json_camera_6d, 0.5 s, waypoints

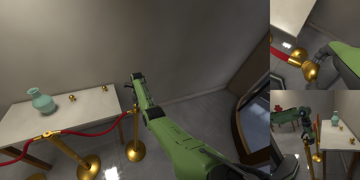R 9 111 773, 12 99 9, -13 -8 99, 58, tips 15 10 125, 24 83 125, 6 84 126, -10 40 66. Base. Camera 1547, 0 -74 -67
{"arm": {"position": [0.009, 0.111, 0.773], "rotation": [-0.984, 0.135, -0.119, -0.130, -0.077, 0.989], "gripper": 0.058, "thumb": [0.015, 0.010, 0.125], "index": [0.024, 0.083, 0.125], "middle": [0.006, 0.084, 0.126], "ring": [-0.010, 0.040, 0.066]}, "base": [0.000, 0.000, 0.000]}

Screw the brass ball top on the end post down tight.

{"arm": {"position": [0.006, 0.113, 0.771], "rotation": [-0.251, 0.641, -0.725, -0.783, 0.305, 0.541], "gripper": 0.058, "thumb": [0.015, 0.010, 0.125], "index": [0.024, 0.084, 0.125], "middle": [0.006, 0.084, 0.125], "ring": [-0.010, 0.040, 0.065]}, "base": [0.000, 0.000, 0.000]}
